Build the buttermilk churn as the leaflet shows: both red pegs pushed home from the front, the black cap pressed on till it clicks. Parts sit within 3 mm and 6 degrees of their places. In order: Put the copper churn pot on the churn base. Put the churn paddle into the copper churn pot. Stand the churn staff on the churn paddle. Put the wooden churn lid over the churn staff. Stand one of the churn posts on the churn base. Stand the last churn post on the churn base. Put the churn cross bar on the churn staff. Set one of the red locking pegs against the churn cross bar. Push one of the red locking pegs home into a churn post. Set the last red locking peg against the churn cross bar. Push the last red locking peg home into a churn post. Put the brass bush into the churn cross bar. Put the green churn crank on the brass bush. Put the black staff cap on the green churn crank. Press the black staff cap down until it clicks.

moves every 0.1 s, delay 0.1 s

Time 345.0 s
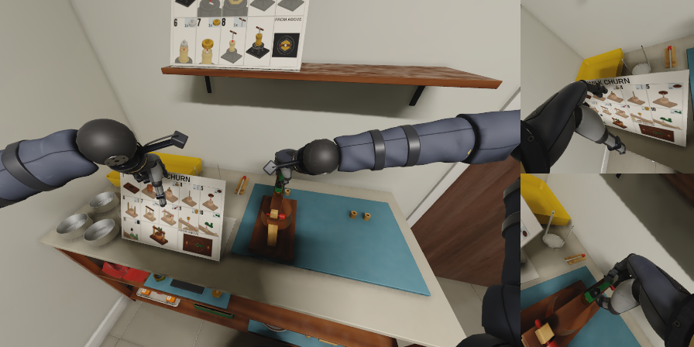C539 R516592358493597522469477592016t515525624i515569625m507543574r490540566l478539560e603528305 L433584337500600500542500409096t515513623i524394624m506394625r490460566l479461559e376549270

Rt549547473i504561481m495565550r495536552l495513535
Rt529558459i509554476m496599523r493589539l485552542
Rt496555458i509533478m501590488r494595508l478578519
Rt486534474i507514488r497566479l485566493
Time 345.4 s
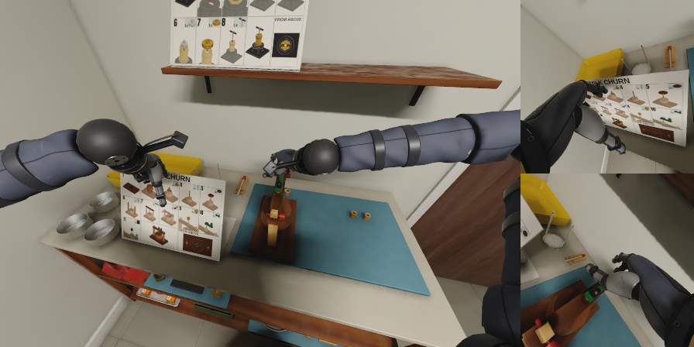C539 R516592358493597522469477592026t566560608i517620616m502582625r488557610l479543585e603528305 L433584337500600500542500409096t515513623i524394624m506394625r490460566l479461559e376549270

Rt494512490i503502499m502511491r500515491l494529487
Rt498497502i497487512m500487510r500499501l500509493
Rt497482511i491455527m499442521r501471515l502492506
Rt485468513i491426524m501406494r504425505l509453512
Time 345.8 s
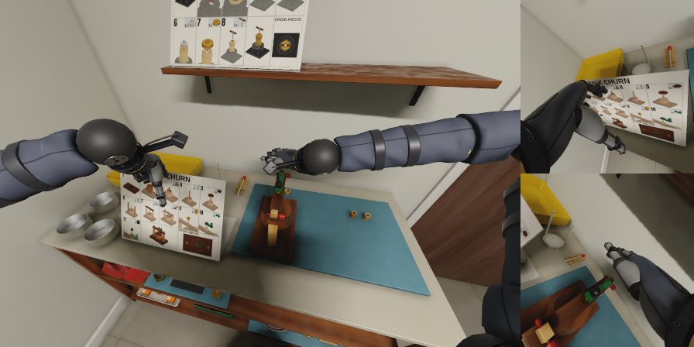C539 R516592358493597522469477592025t560601576i525637604m504646609r483636606l458617591e603528305 L433584337500600500542500409096t515513623i524394624m506394625r490460566l479461559e376549270

Rt474458505i496427511m502415458r507410467l517425488
Rt470460495i500454500r506438450l515438464
Rt478473493i501483497l514473459
Rt488487495i500496499m501498493l505496479
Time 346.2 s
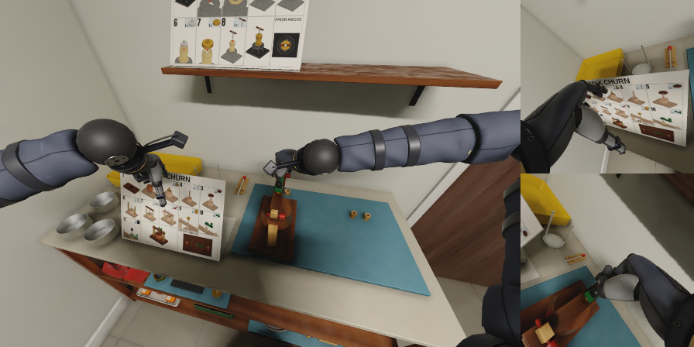C539 R516592358493597522469477592000t534559586i517556627m505545584r490542583l474543582e603528305 L433584337500600500542500409096t515513623i524394624m506394625r490460566l479461559e376549270

Rt495496498i500496499m501500495r500500494l501499494
R500501500t498498498i500496499l500500497
R500503500
R500505500r500500499
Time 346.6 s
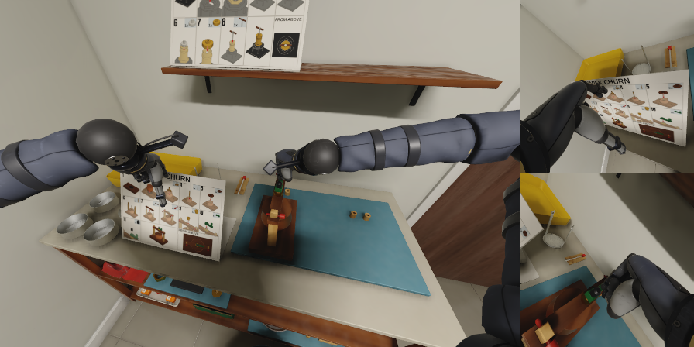C539 R516592358493597522469477592000t522545581i517550625m506543575r490540567l478538561e603529305 L433584337500600500542500409096t515513623i524394624m506394625r490460566l479461559e376549270

R499506500
R499506500
R500507500
R500508500
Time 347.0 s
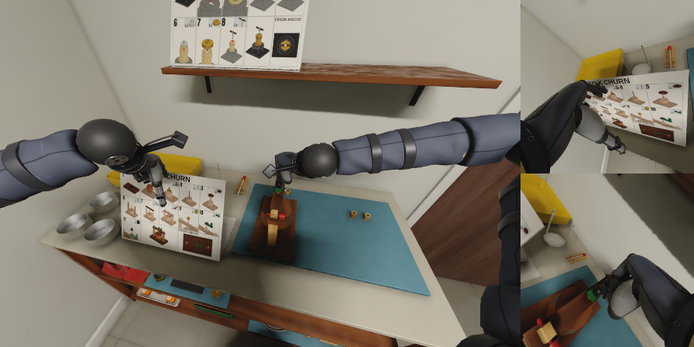C539 R516595358493597522469477592000t521544580i517548625m507544574r490540566l478539560e603530306 L433584337500600500542500409096t515513623i524394624m506394625r490460566l479461559e376549270

R501508500
R501511499
R501514499
R502515500
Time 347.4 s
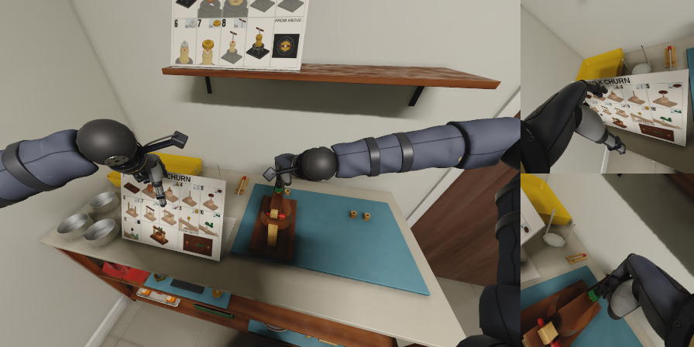C539 R516596359493597523469476592000t521544580i517548625m507544574r490540566l478539560e603531307 L433584337500600500542500409096t515513623i524394624m506394625r490460566l479461559e376549270

hold
hold
R502515501i500498499
hold
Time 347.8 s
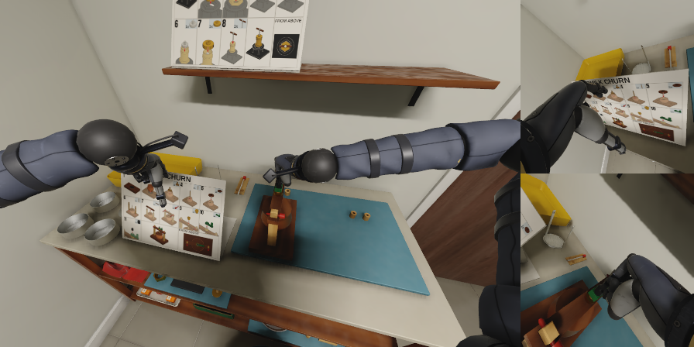C539 R516596359492597524469475592000t521544580i517549625m507544574r490540566l478539560e603532307 L433584337500600500542500409096t515513623i524394624m506394625r490460566l479461559e376549270

Ri500497499
hold
R503514500i501497499
R503509500e498497501
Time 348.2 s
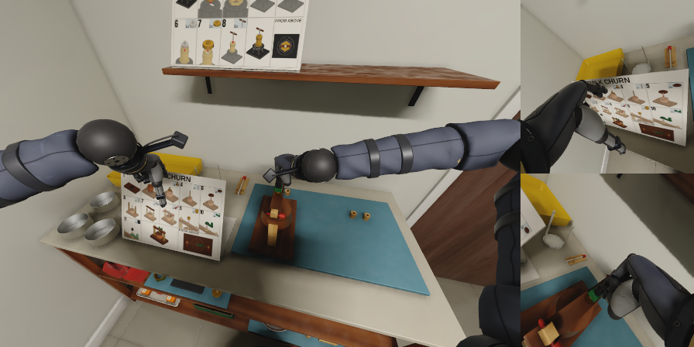C539 R516596359492597524469475592000t521544580i517549625m507544574r490540566l478539560e603532307 L433584337500600500542500409096t515513623i524394624m506394625r490460566l479461559e376549270

R502504500
R501499500i500496499
R501494500i500496499
R501489500i500498499
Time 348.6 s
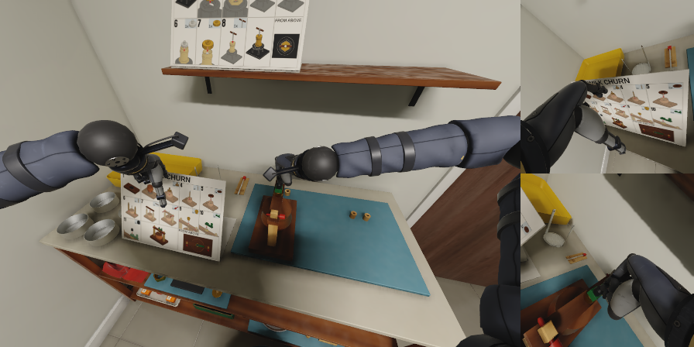C539 R516595358493597522469477592000t521544580i517546624m507544574r490540566l478539560e603530306 L433585337500600500542500409096t515513623i524394624m506394625r490460566l479461559e376549269

R500488500i500502501
R500493500
hold
hold
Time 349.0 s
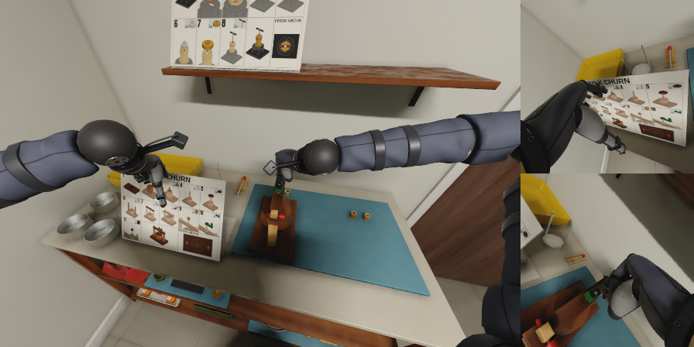C539 R516592358493597522469477592000t521544580i518547624m507544574r490540566l478539560e604529305 L433585337500600500542500409096t515513623i524394624m506394625r490460566l479461559e376549270

hold
R500492500
R500484499
R500482499
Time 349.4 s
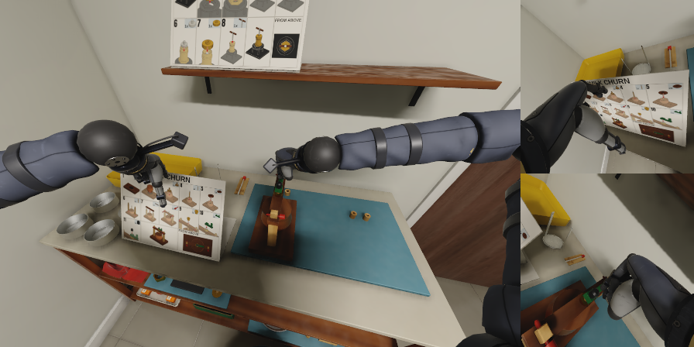C539 R516591358493597521469478592000t521544580i518548624m507544574r490540566l478539560e604528305 L433585337500600500542500409096t515513623i524394624m506394625r490460566l479461559e376549269

R500484500e500489494
R500491500e499493496
hold
hold
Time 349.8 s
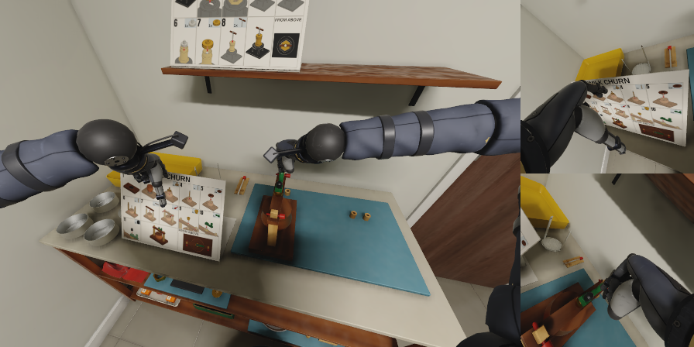C539 R516584358493597522469477592000t521544580i518548624m507544574r490540566l478539560e604524303 L433584337500600500542500409096t515513623i524394624m506394625r490460566l479461559e376549270

hold
R500500500t500501502i499503501
Rt499499518i498517504
Rt496481538i497538504
Rt495458540i499543500
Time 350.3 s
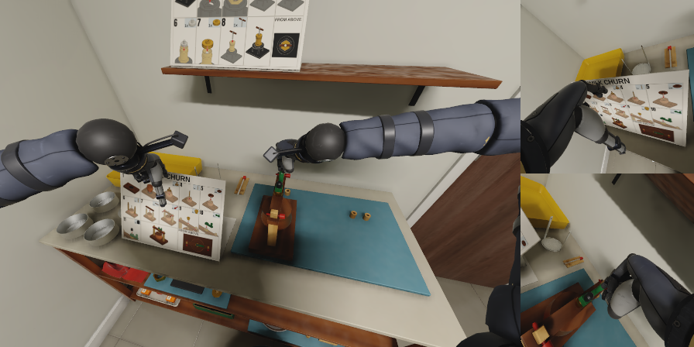C539 R516584358493597522469477592000t521544592i516558627m507544574r490540566l478539560e604524303 L433584337500600500542500409096t515513623i524394624m506394625r490460566l479461559e376549270

Rt495448523i500540495l501500500
Rt498464506
Rt499482498
Rt500493499
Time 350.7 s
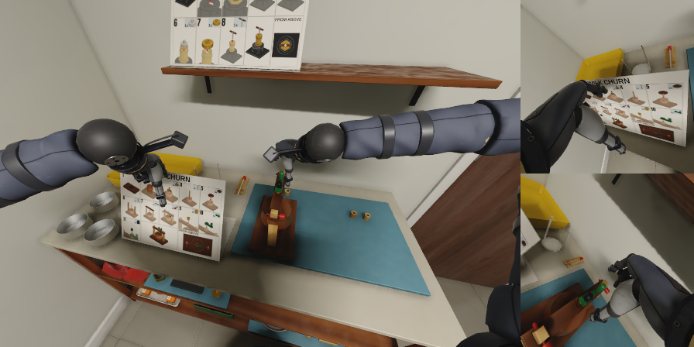C539 R516584358493597522469477592064t516493624i515600626m507544574r490540566l479539560e604524303 L433584337500600500542500409096t515513623i524394624m506394625r490460566l479461559e376549270

hold
Rt500508501i500497500
Rt500516501i500489500
Rt500515501
Rt500512500i500494499
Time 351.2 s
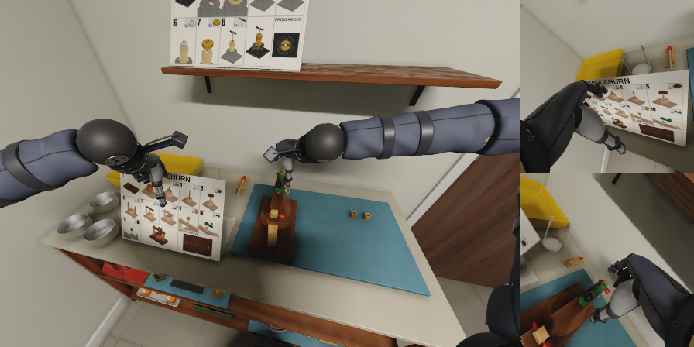C539 R516584358493597522469477592057t515497624i515595627m507544574r490540566l479539560e604524303 L433584337500600500542500409096t515513623i524394624m506394625r490460566l479461559e376549270

Rt500512500i500492499
Rt500513500i500489500
Rt500511500i500489500
Rt500509500i500488500
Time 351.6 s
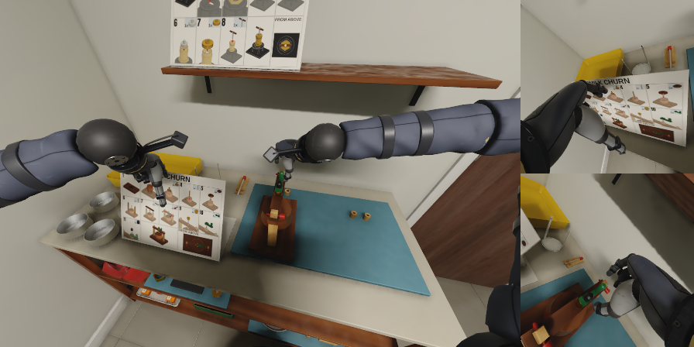C539 R516584358493597522469477592038t515511625i515585625m507544574r490540566l479539560e604524303 L433584337500600500542500409096t515513623i524394624m506394625r490460566l479461559e376549270

Rt500504500i500492500
Rt500507499i500491499m500500499r500500499l500500499
Rt500501500i500497500m499500500r500500499l501500500
Rt500502499i500496499l501500500
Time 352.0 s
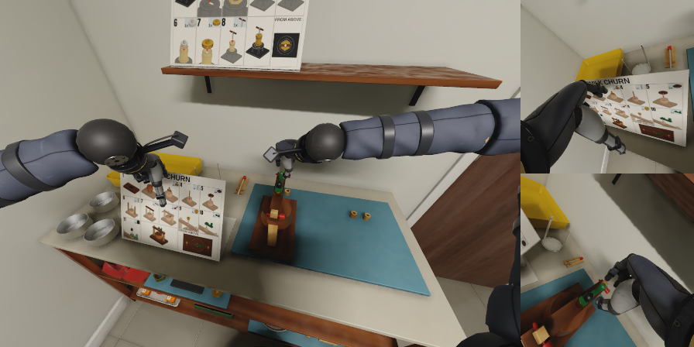C539 R516584358493597522469477592020t515522624i515571625m507544574r490540566l479539559e604524303 L433584337500600500542500409096t515513623i524394624m506394625r490460566l479461559e376549270

Rt501515496i502484496m500500498r500500498l500501499
Rt500502500i500499500m501500500r500500501l500500501
Rt500506499i500495499m500500499r500501500l500500499
Rt499493502i498508502m500500501r500500501l500500501
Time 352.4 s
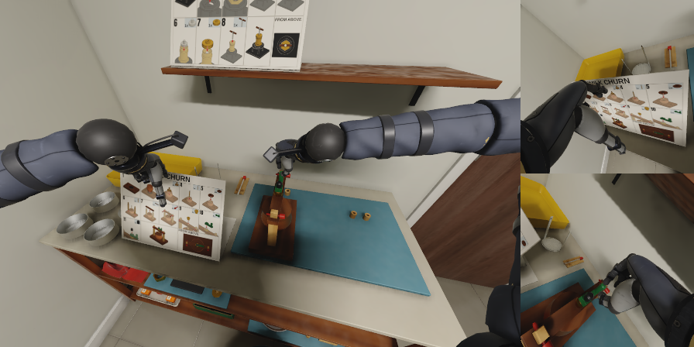C539 R516584358493597522469477592005t516531622i517560623m506543573r490540565l479539559e604524303 L433584337500600500542500409096t515513623i524394624m506394625r490460566l479461559e376549270

hold
Rm500500501
hold
Ri500501500
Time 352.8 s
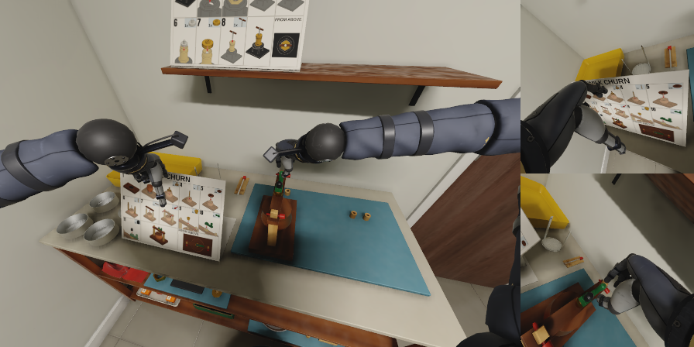C539 R516584358493597522469477592016t515525624i515568625m506543574r490540566l478539560e604524303 L433584337500600500542500409096t515513623i524394624m506394625r490460566l479461559e376549270

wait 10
R500500500
R500501501498500500500
R500502501497500499500
R499502501497500499500
R499503501496500499500
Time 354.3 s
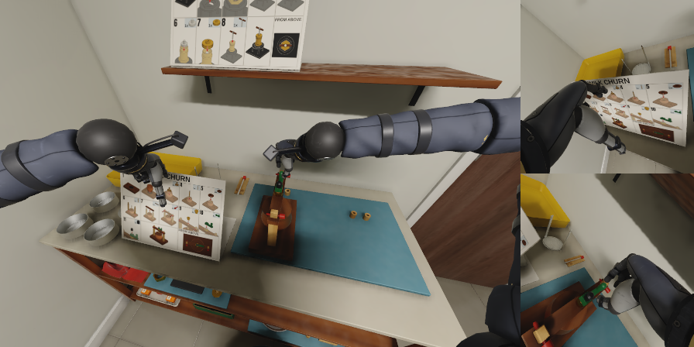C539 R516584358494598519469480593016t515525624i515568625m506543574r490540566l478539560e603524303 L433584337500600500542500409096t515513623i524394624m506394625r490460566l479461559e376549270

R499503501496500499500
R500502501497500499500
R500502501497500499500
R499502501496500499500
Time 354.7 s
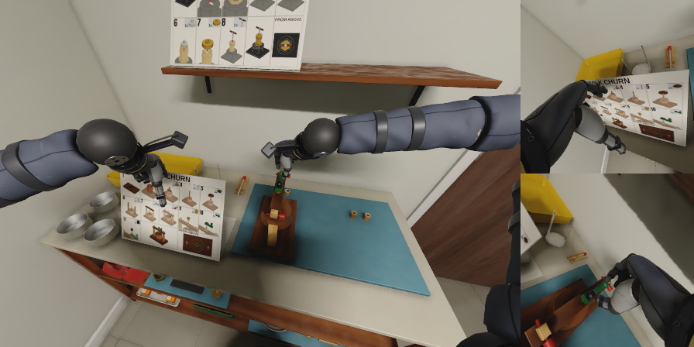C539 R516586359495599514469485594016t515525624i515568625m506543574r490540566l478539560e602524304 L433584337500600500542500409096t515513623i524394624m506394625r490460566l479461559e376549270

R499503501496500499500
R499503501496500498500
R500503501497500498500
R500502501497500499500
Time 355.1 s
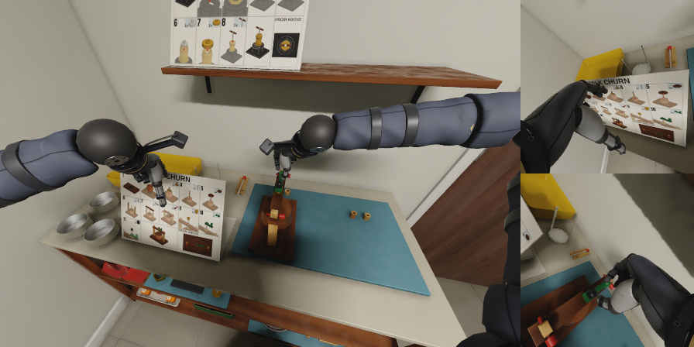C539 R516587359497600509469491594016t515525624i515568625m506543574r490540566l478539560e600523305 L433584337500600500542500409096t515513623i524394624m506394625r490460566l479461559e376549270

R500502501496500499500
R500502501496500499500
R500504501497500499500
R500505501498500499500
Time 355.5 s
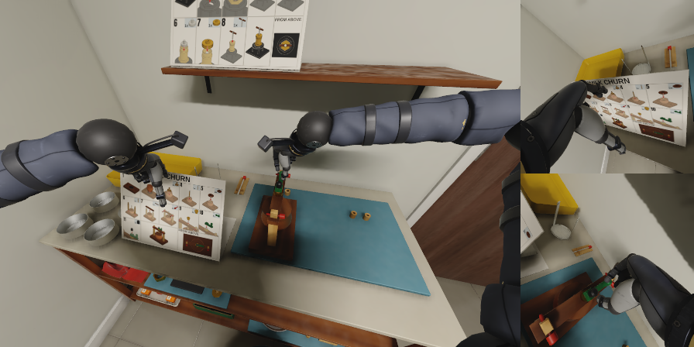C539 R516588359499600503468497595016t515525624i515568625m506543574r490540566l478539560e599523306 L433584337500600500542500409096t515513623i524394624m506394625r490460566l479461559e376549270

R500508501498500499500
R500512500e497501503
R500515500
R499515499
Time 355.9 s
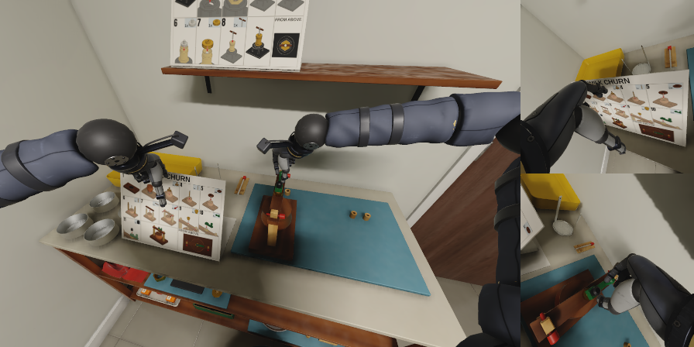C539 R516592360501600500468500595016t515525624i515568625m506543574r490540566l478539560e597524307 L433584337500600500542500409096t515513623i524394624m506394625r490460566l479461559e376549270

R500515499
R500513500
R500508500
R500502500
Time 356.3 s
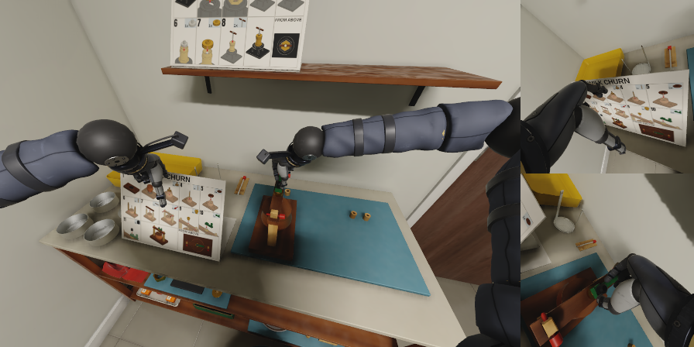C539 R516598359500600500468500595016t515525624i515568625m506543574r490540566l478539560e597527309 L433585337500600500542500409096t515513623i524394624m506394625r490460566l479461559e376549269

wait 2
Rt500505500i500496500
hold
Rt500505500i500495500
Rt500504500i500495500
